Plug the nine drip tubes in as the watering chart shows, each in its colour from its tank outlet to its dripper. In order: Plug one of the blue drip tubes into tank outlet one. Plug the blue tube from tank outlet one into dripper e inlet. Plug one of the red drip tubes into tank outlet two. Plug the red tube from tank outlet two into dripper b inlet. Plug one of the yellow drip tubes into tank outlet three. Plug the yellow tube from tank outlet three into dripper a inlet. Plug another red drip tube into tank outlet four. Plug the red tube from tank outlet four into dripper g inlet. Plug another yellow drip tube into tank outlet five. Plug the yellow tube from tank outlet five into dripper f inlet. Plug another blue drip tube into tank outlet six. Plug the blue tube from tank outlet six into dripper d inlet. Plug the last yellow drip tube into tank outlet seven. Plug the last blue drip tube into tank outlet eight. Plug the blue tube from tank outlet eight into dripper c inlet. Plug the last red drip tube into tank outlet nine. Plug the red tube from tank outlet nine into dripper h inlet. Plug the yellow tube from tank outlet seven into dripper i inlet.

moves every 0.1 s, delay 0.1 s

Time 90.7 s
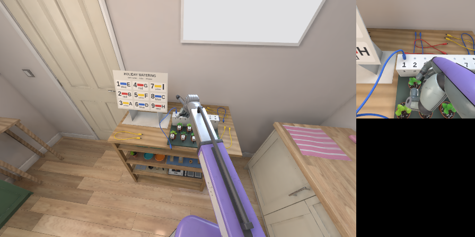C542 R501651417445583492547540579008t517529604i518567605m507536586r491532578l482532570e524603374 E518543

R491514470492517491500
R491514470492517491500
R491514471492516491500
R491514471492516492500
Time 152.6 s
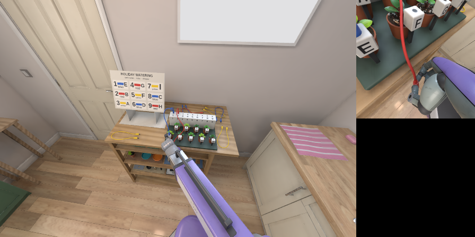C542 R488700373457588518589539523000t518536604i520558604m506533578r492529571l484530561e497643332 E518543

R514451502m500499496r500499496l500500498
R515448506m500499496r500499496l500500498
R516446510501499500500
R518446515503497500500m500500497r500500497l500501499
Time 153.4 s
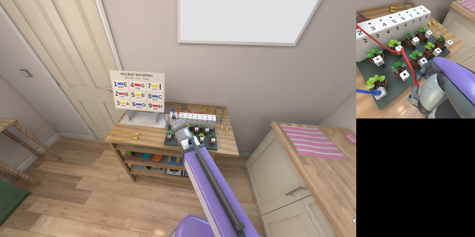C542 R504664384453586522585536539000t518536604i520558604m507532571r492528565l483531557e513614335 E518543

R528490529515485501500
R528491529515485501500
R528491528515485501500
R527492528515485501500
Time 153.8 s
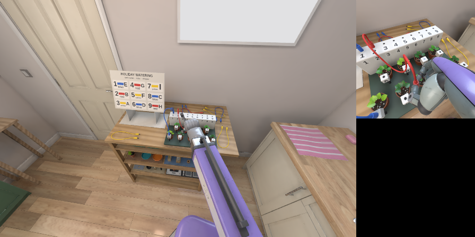C542 R513661395448581527576529559000t518536604i520558604m507532570r492529565l483531557e523615337 E518543

R526494528514486501500
R522498529514487501500
R514505525511490500500
R504513517
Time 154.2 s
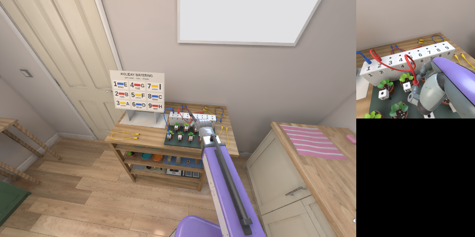C542 R522659407441575531561516577000t518536604i520558604m507532570r492529565l483531557e538620343 E518543

R497513508502498500500
R497508502
hold
hold
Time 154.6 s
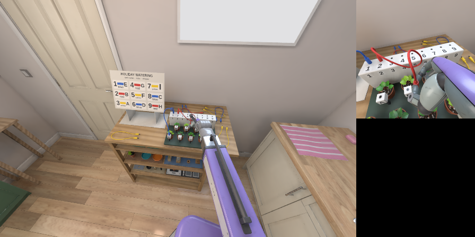C542 R521663409441574531560515579000t518536604i520558604m507532570r492529565l483531557e538623345 E518543

hold
R492505506500500499500
R485511511500500498500
R483513513500500498500
R488509509
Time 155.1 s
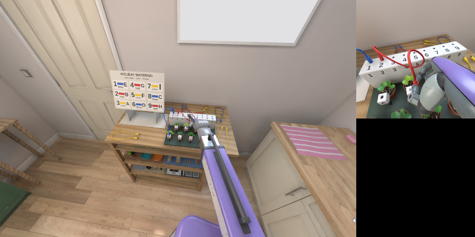C542 R518665412442575531560514579000t518536604i520558604m507532570r492529565l483531557e535625347 E518543

R494506504
R498504501
R500503499
R501503499
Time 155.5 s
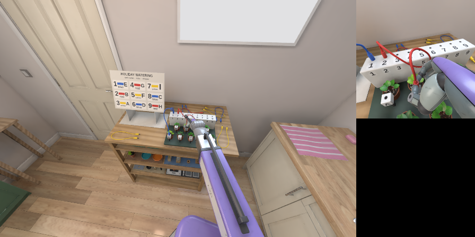C542 R514669414442576531560514579000t518536604i520558604m507532570r492529565l483531557e532628350 E518543

R501503499
R501503499
hold
hold
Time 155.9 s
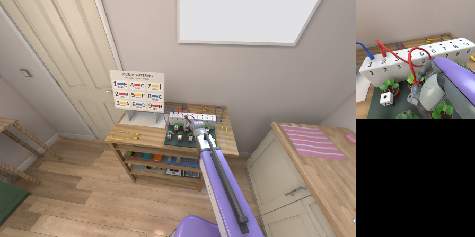C542 R514670414442576531560513579000t518536604i520558604m507532570r492529565l483531557e532629350 E518543

hold
R501503500t503520487i504481485m500500501
R501505500t503524482i505477480
R501507499t503525481
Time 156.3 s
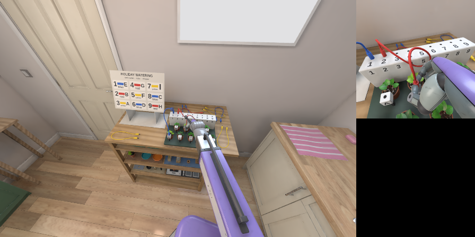C542 R514670414442576531560513579000t518536604i520557603m507532570r492529565l483531557e532629350 E518543

R500508499r500500498
R500508499
R500509499
R499510499
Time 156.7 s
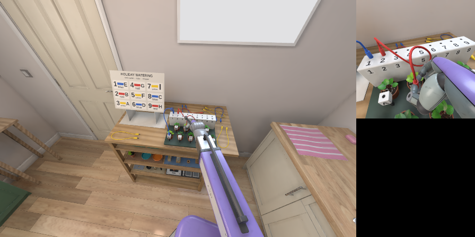C542 R515672415442576531560513579000t521536604i520557603m507532570r492529564l483531556e532631350 E518543

R499511499
hold
Rt500520487i504482487r500500499
R498505499t499507496i501494496
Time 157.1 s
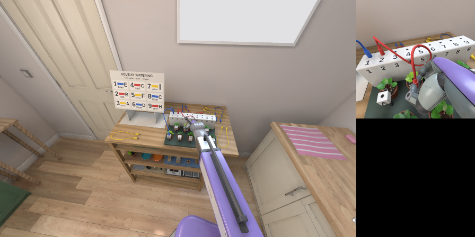C542 R515672415442575532560513579000t522536604i520557602m507532570r492529564l483531556e532631351 E518543

R498500499t499500500i500501500r499500500l499500500
R498498500t499499500r499500500l500500499
R499497500t499498500i500500501r500500499l501500500
R500494500i500500501r501500500l501500500
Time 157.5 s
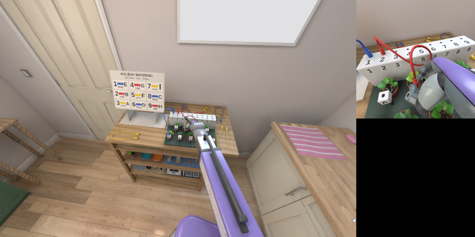C542 R514672414443576531560513579000t522535604i519559602m507532570r491529564l482531556e532630350 E518543

R501489499t500497501i500502501
R501485499t500496500i500503501
R501484499t500496499
R501489499t498500499m500501506r499500503l500500502
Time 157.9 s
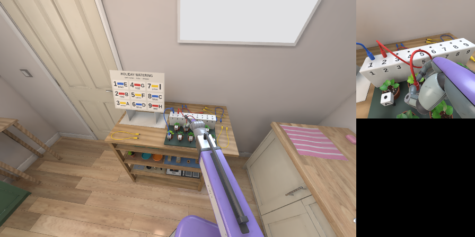C542 R514668414442576531560514579001t522531604i519562603m507532570r493529565l483531556e532626350 E518543

Rt497501500i499501501m500502511r499499506l500500508
Rt497502500i499501501m500502511r499501509l499501511
Rt498501500m499503508l499501507
Rm499501505
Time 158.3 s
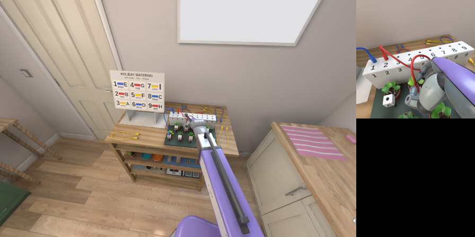C542 R514666414442576531560514579002t519531604i519563604m507534580r492528571l483531563e532625350 E518543

Rt499500500m500502505r500502504l500501506
R501499500t499504499i500496499m500500502r500501502l501501504
Rt499501500i500499500m500501502r500501503l500501504
R501499500t499504501i500497500
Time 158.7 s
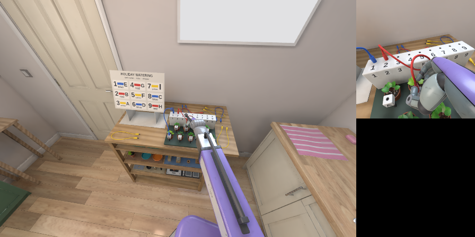C542 R514666414442576531560514579000t518534603i518561604m506536586r491531577l482532569e532625350 E518543

Rt500503501i501497500
Rt500503500
Rt500502499i500497499r500500499
Rt501509494i501490494m500499497r500499497l501499498
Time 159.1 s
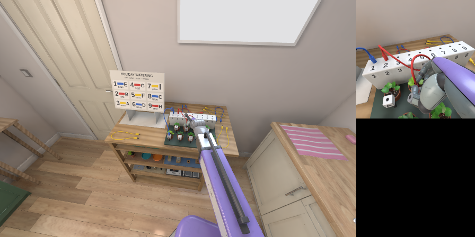C542 R514666415442576531560514579000t517537604i519558604m506536587r491531578l482533570e532625350 E518543

Rt502516489i503484488m500498496r500499496l502499496
Rt502515491i503486490m500498496r500499496
R501501499t501510495i502490494m500498496r500499496l502500496
R501505499t501505497i501494497m500498496r500499496l501499496
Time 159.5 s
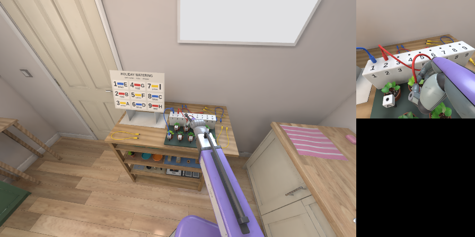C542 R514666415442576531560514579000t518539603i520556603m506535583r492530575l483532567e532625350 E518543

R501508499t500502499i500497498m500499496r500499496l501499496
R501509499t500502500i500498499m500499496r500499496l501499496
R500510499t499502500m500499496r500499496l500500498
R500509499t499501500i500499500m500500498r500500498l500501501
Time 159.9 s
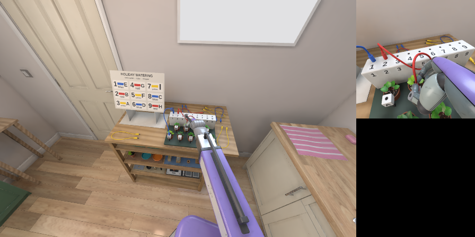C542 R515667415442576531560513579000t519538603i520556602m506533578r492529571l484530562e532627350 E518543

R500511499m500501501r500501500l500501503
R500512499m500502504r500501502l500501504
R500512500t498503500i500497501
R499512500t498505499i500496500m500500499r500500498l500500501
